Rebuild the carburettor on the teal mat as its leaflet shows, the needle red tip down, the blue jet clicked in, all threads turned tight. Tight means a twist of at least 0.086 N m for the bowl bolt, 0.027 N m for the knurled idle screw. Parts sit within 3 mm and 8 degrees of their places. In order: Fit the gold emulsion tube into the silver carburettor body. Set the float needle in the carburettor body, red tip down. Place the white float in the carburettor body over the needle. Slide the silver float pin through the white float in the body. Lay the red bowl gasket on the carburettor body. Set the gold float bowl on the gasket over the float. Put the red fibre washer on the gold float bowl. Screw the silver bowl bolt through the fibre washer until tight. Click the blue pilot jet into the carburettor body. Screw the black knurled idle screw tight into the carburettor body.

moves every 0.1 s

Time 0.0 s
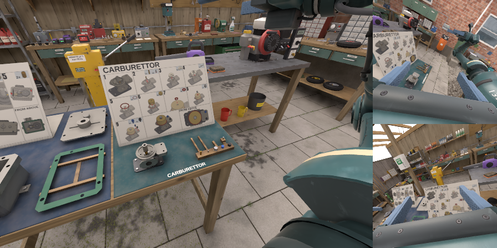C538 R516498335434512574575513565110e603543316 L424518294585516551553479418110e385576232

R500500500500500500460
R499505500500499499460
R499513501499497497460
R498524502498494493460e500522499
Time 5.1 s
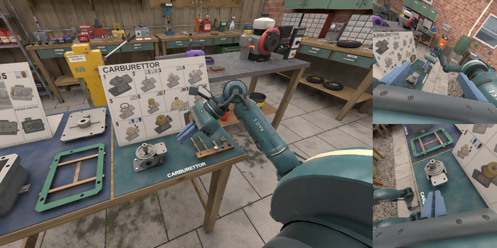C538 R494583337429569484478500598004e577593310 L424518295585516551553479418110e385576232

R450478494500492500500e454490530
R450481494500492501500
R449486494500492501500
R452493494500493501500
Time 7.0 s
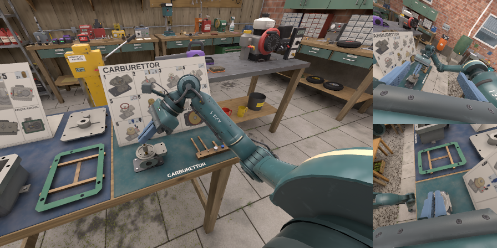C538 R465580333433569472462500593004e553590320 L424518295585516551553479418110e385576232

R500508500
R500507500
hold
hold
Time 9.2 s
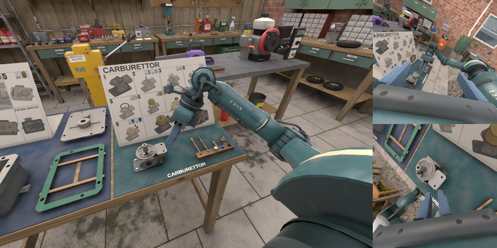C538 R488586337457588478528536589015e573574326 L424518294585516551553479418110e385576232

R538512505490533477500e523476501
R538512505492534477500e522476500
R538512505493535478500e520477499
R538511505495535478500e517477499
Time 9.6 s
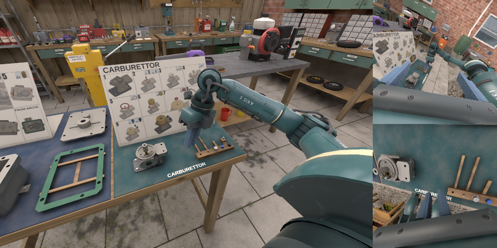C538 R504591339479596483576527559015e583564326 L424518294585516551553479418110e385576232

R536510505497534479500e514483498
R534509505499532481500e511483498
R526507503500524485500e509488498
R518505502501516490500
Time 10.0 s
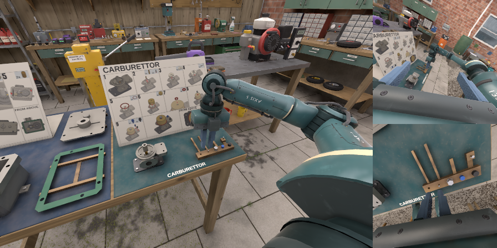C538 R516594341497599486597507522015e588557325 L424518295585516551553479418110e385576232

R508503501500508495500
hold
R500500500
hold
hold
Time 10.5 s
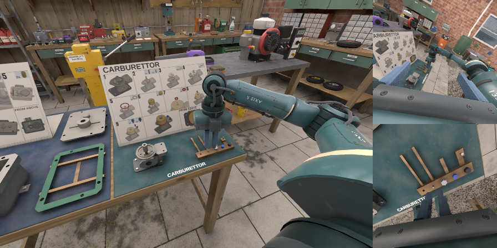C538 R520595341502599486599500512015e588557325 L424518294585516551553479418110e385576232

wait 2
R499503499
R499507499
R499512498
R499514498501500500500
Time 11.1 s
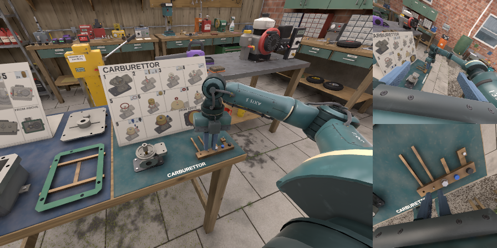C538 R519598341502599486599500512015e589558324 L424518294585516551553479418110e385576232

R500512499
R500509500
hold
hold
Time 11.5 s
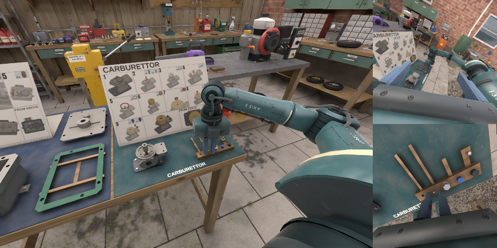C538 R519601340502599487599500512015e589559324 L424518294585516551553479418110e385576232

hold
R500500500500500500485
hold
hold
hold
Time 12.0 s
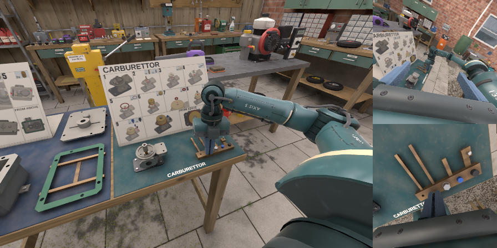C538 R519601340502599487599500512004e589559324 L424518294585516551553479418110e385576232

hold
hold
hold
hold
R500495500
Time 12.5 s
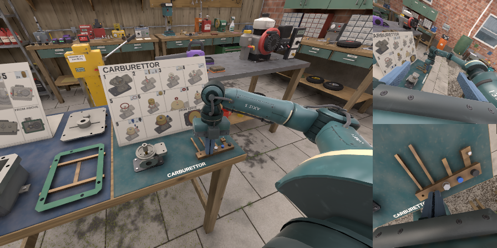C538 R519601340502599487599500512003e589559324 L424518294585516551553479418110e385576232

R499490499
R492485498500499500500
R483483496500498500500e486495510
R470482493500496500500e474488517
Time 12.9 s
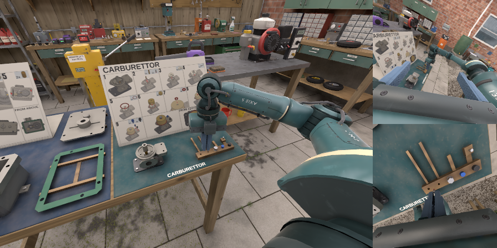C538 R514595339502599487599500514003e586558326 L424518295585516551553479418110e385576232

R460484490500494500500e468483520
R454485490500493500500e461480521
R454485490500493501500e459480518
R454485489500493501500e458479515
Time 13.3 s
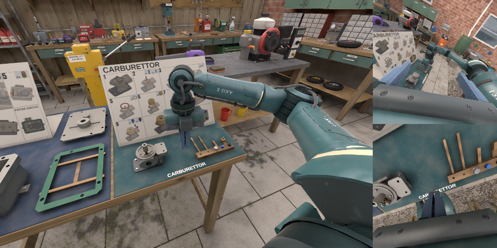C538 R496589335503599487597500524003e570550334 L424518295585516551553479418110e385576232

R455485489500494500500e456479512
R454485490500494500500e454482509
R455486490500493501500e455481506
R457488490500493501500e458484502
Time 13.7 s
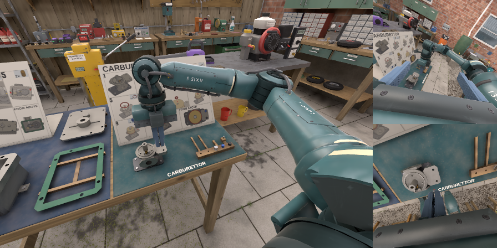C538 R479583330505599487595500532003e552541338 L424517295585516551553479418110e385575232

R461491491500495501500e461490500
R476500494500497500500e475497498
R491506498
R500506500
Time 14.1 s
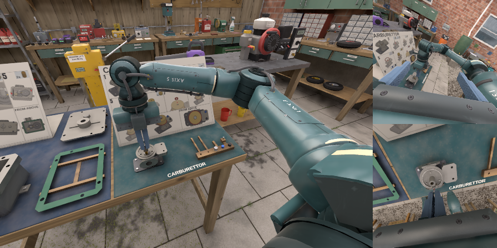C538 R469583328505599488593500537003e541539338 L424518294585516551553479418110e385576232

hold
hold
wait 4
R499505501501499501500
R499509502502499501500
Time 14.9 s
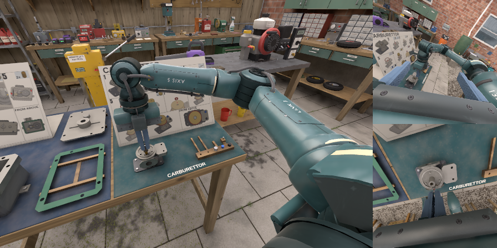C538 R469584328505599488593500538003e541540338 L424518294585516551553479418110e385576232

R499512502502499501500
R498511502502500502500
R499508501
R500504500
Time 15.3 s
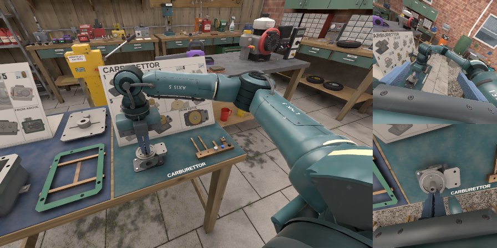C538 R468588329503600491592501538003e542542338 L424518294585516551553479418110e385576232

R500503500
R500503500
R500502500
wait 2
R500499500
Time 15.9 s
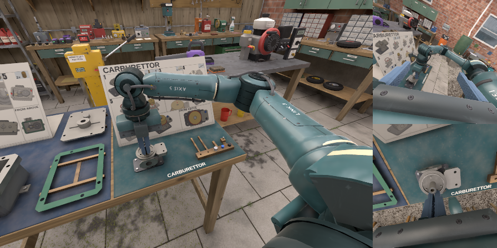C538 R468589329503600491593501538003e542542338 L424518295585516551553479418110e385576232

R500497500
hold
hold
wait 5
R500502500
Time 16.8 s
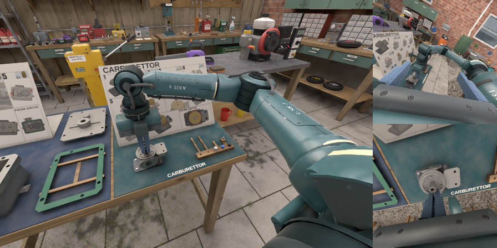C538 R468588329503600491592501538003e542542338 L424518294585516551553479418110e385576232

R500504500500500499500
hold
hold
R500501500500500500510
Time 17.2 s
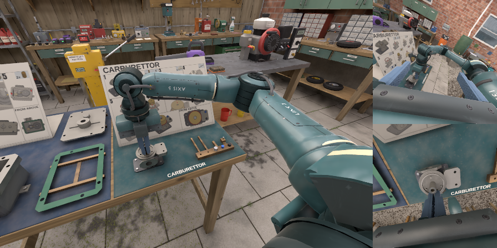C538 R468589329504599491592500538003e541542338 L424518294585516551553479418110e385576232

hold
R500501500
hold
hold
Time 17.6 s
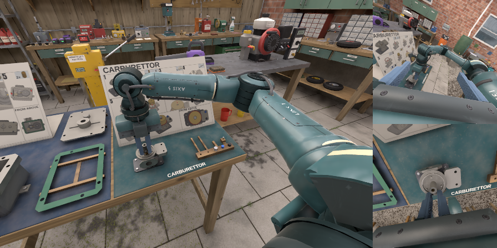C538 R468589328503600491592500538013e541542338 L424518295585516551553479418110e385576232

hold
hold
hold
hold
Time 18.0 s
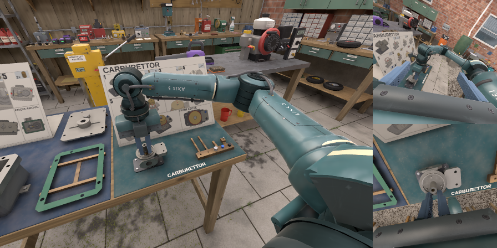C538 R468589328503600491592500538013e541542338 L424518295585516551553479418110e385576232

hold
R500496501
R501490502
R503480505502499502500
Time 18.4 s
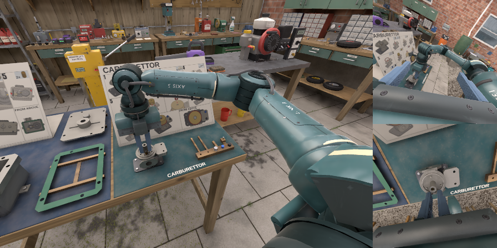C538 R468586329503600491592500538013e541541338 L424518294585516551553479418110e385576232

R509474511507498503500
R521472523515497506500
R531474534523496509540
R537475540527495512540
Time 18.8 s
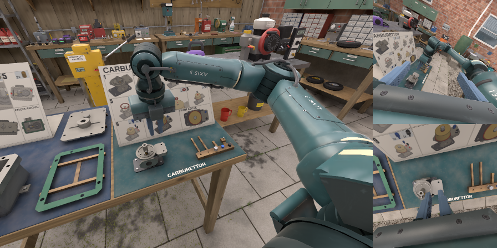C538 R478575340492598516590500543021e553536338 L424518294585516551553479418110e385576232

R537475540527495513538
R538473541527495513500
R540472540526495513500
R544471538524495512500
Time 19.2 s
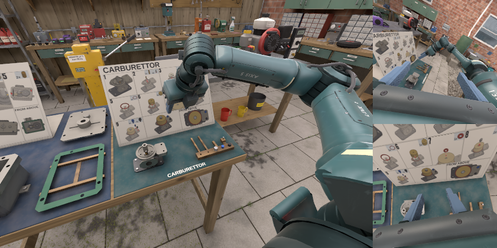C538 R494564357472582549587501549054e580535331 L424518294585516551553479418110e385576232

R547471535521495512500
R550472532518495510500
R552474528514496508500
R555476524510496506500
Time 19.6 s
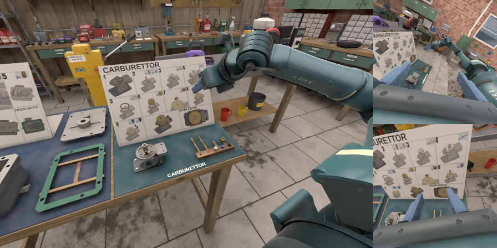C538 R514552370457564564583500555054e604538314 L424518294585516551553479418110e385576232

R557477519506497504500
R559479515502497502500
R558480512499497500500
R558482511498497498500
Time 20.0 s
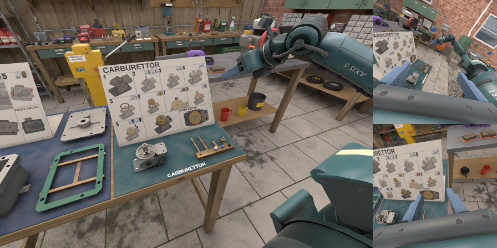C538 R538543376453562563581501559054e616539297 L424518294585516551553479418110e385576232

R553484509498497498500e509503484
R540488507498497499500e505503491
R526493504e502502497
R513497502
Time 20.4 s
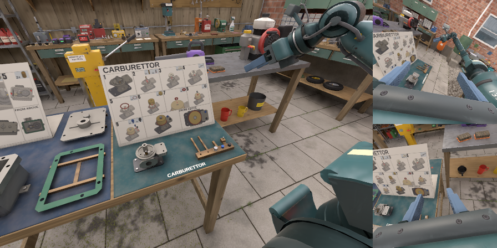C538 R554539379452564560579501562054e619540292 L424518294585516551553479418110e385576232

R504499501500500499500
hold
R499500500
R500500500
R500496500e500496500 L500495500e500495500
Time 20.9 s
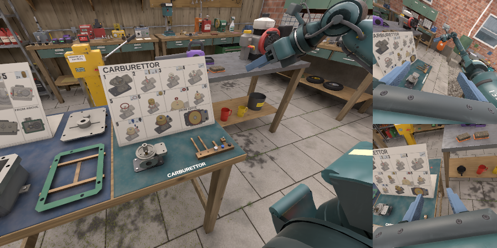C538 R554538379452564560578500562054e619540292 L424518294585516551553479418110e385576232

R500488500e500488501 L500488500e500488500
R500479500e499481501 L500479500e500480501
R500474500e499478502 L500474500e499475502
R500475500e499478502 L500475500e499475501
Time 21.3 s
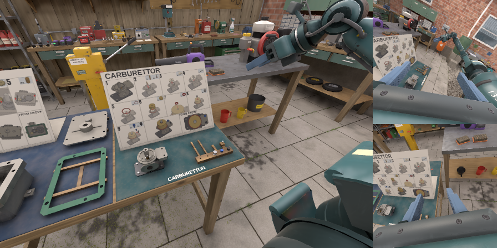C538 R554537379452564560578500562054e619540293 L424517295585516551553479418110e385575233

R500477500e500478501 L500477500e499477500
R500479500e500479500 L500479500e500479500
R500480500e500479500 L500480500e500480500
R500482500e500480499 L500482500e501482499
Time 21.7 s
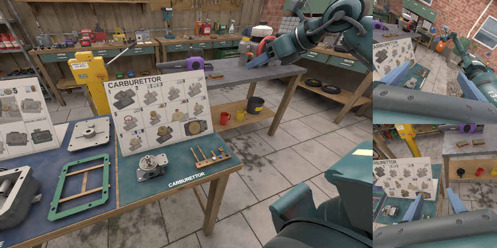C538 R554537379452564560578500562054e618540293 L424516295585516551553479418110e385575233

R500488500e501481497 L500487500e502486497
R500494500
hold
hold
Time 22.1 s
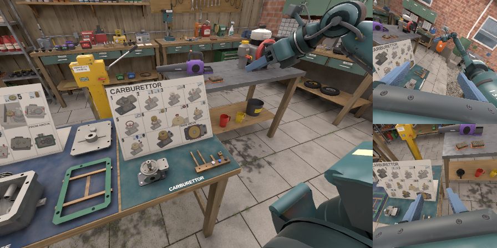C538 R554539379452564560578500562054e619540292 L424519295585516551553479418110e385576232

hold
hold
hold
B499498502
L500500500 B498495504
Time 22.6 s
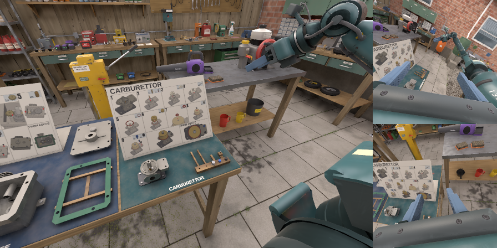C538 R554539379452564560578500562054e619540292 L424518295585516551553479418110e385576232

B497492506
B496489508
B495486510
B494484512
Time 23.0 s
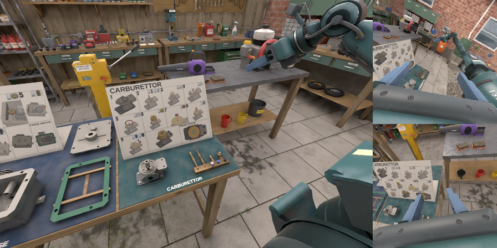C538 R554539379452564560578500562054e620540293 L424518295585516551553479418110e386576232

B493481515
B493478517
B492476519
B491474520
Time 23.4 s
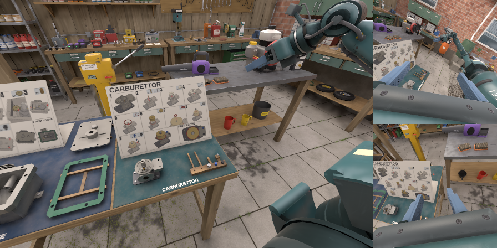C538 R554539379452564560578500562054e620540294 L424518295585516551553479418110e387576232

B489471522
B489469523
B489467525
B488465527
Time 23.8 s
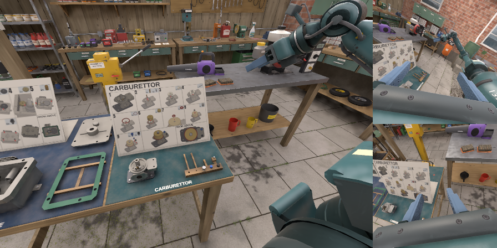C538 R554539379452564560578500562054e620540294 L424518295585516551553479418110e387576231

B487464528
B487463528
B487461529
B487460531
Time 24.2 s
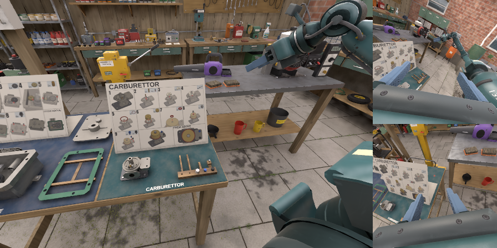C538 R554539379452564560578500562054e619540293 L424518295585516551553479418110e385576232

B486460531
B486459531
B485458532
B486458532
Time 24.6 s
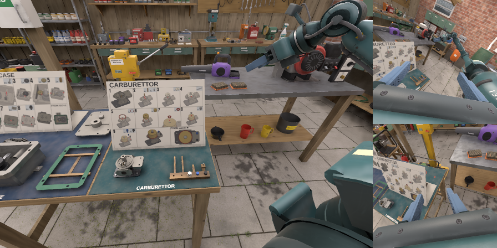C538 R554539379452564560578500562054e619540293 L424518295585516551553479418110e385576232

B486458532
B486459531
B486459531
B486460531
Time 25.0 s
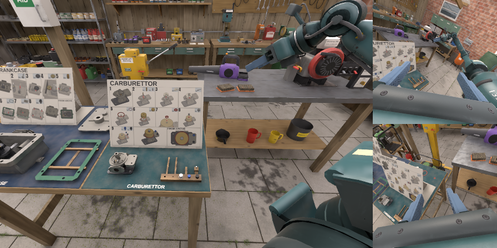C538 R554539379452564560578500562054e619540292 L424518295585516551553479418110e385576232

B487461530
B487462529
B487462529
B487464528
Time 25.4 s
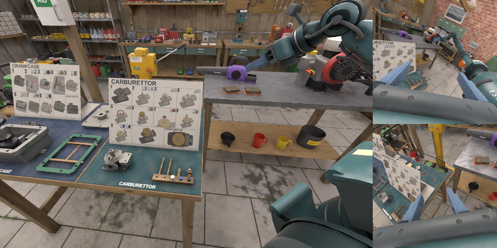C538 R554539379452564560578500562054e619540292 L424518295585516551553479418110e385576232

B488466526
B489468524
B490470523
B490472522
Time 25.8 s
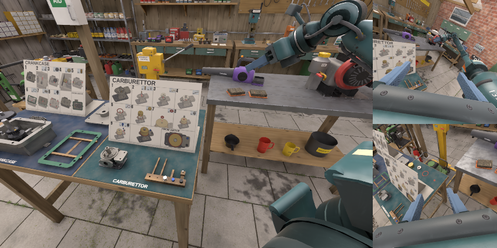C538 R554539379452564560578500562054e619540292 L424518295585516551553479418110e385576232

B491474520
B491476518
B493479516
B493481514
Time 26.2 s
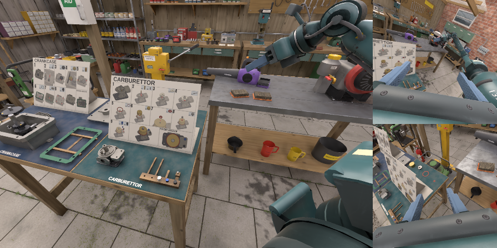C538 R554539379452564560578500562054e619540293 L424518295585516551553479418110e386576231

B494484512
B495487510
B497490508
B498493506
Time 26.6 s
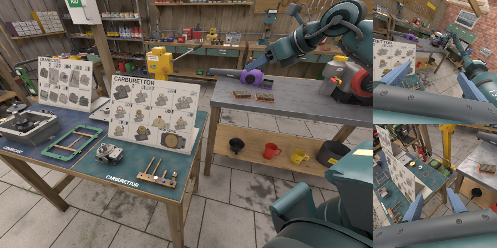C538 R554539379452564560578500562054e619540293 L424518295585516551553479418110e385576232

B498496503
B499498502
B499498503
B499496506
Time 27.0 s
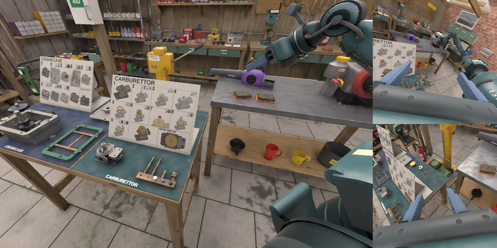C538 R554539379452564560578500562054e619540293 L424518295585516551553479418110e385576232

B498492510
B498488515
B497485519
B496483523
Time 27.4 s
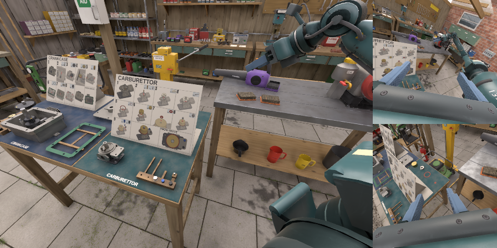C538 R554539379452564560578500562054e619540294 L424518295585516551553479418110e386576231

B495480527
B494477531
B494474535
B494472538
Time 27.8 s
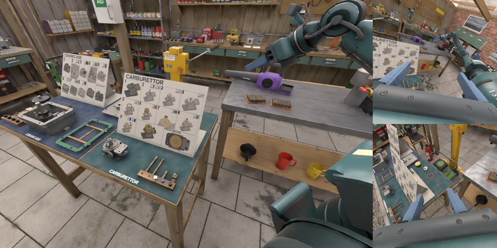C538 R554539379452564560578500562054e619540292 L424518295585516551553479418110e385576232

B494470541
B493467543
B493465545
B493464548
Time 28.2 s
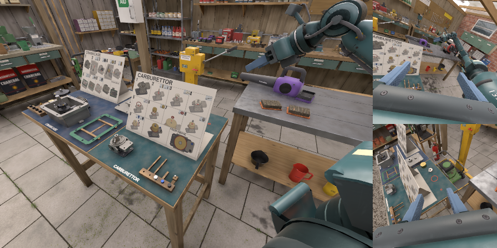C538 R554539379452564560578500562054e619540293 L424518295585516551553479418110e385576232

B492463550
B492461552
B492460553
B492459554
